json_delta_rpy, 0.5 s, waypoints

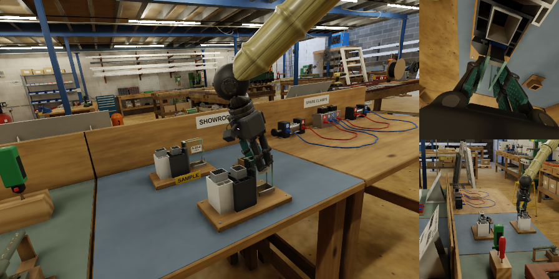R 746 -284 123, -4 -33 -94, 99 -11 0, 28. Camera 348 118 350, 82 -50 -27, -54 -83 -9

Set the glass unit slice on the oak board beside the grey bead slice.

{"arm": {"position": {"x": 0.1, "y": -0.3, "z": -0.3}, "grip": 0.36}}
